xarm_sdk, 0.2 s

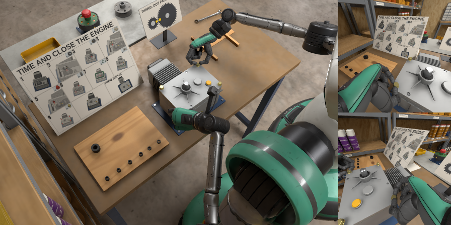R 516 -98 1002, -42 39 -82, 69 72 -1, 0, tips 18 37 105, 23 60 107, 6 43 69, -10 40 61, -21 40 55. L 390 90 999, 41 -40 -82, -69 -72 0, 2, tips 18 -34 105, 18 -60 107, 6 -44 71, -10 -41 63, -21 -40 57. Base. Camera 5 471 1926, 39 -32 -87, -63 -78 0
right.set_servo_cartesian([515.9, -98.1, 1001.5, -179.0, -35.1, 135.8])
right.set_gripper_position(0)
right.move_thumb(18.0, 37.0, 105.3)
right.move_index(22.7, 60.1, 107.0)
right.move_middle(6.2, 43.2, 68.9)
right.move_ring(-9.5, 40.5, 60.9)
right.move_little(-20.7, 40.0, 54.7)
left.set_servo_cartesian([390.2, 90.3, 999.1, 179.8, -35.1, -43.7])
left.set_gripper_position(22)
left.move_thumb(17.8, -34.4, 104.9)
left.move_index(18.2, -59.9, 106.9)
left.move_middle(6.2, -43.7, 70.9)
left.move_ring(-9.7, -41.0, 62.9)
left.move_little(-20.9, -39.5, 56.7)
base.move(0.0, 0.0, 0.0)

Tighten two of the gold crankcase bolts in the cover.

right.set_servo_cartesian([515.6, -97.1, 1000.4, -179.3, -34.6, 118.0])
right.move_thumb(19.7, 52.9, 95.9)
right.move_index(21.2, 44.5, 97.7)
right.move_middle(6.2, 43.2, 65.9)
right.move_ring(-9.5, 40.5, 58.3)
right.move_little(-20.7, 39.9, 52.7)
left.set_servo_cartesian([390.0, 88.5, 997.3, 179.8, -35.1, -61.4])
left.set_gripper_position(4)
left.move_thumb(17.9, -35.2, 104.8)
left.move_index(18.6, -57.2, 106.6)
left.move_middle(6.1, -43.7, 71.3)
left.move_ring(-9.8, -40.6, 63.4)
left.move_little(-21.0, -39.5, 56.9)
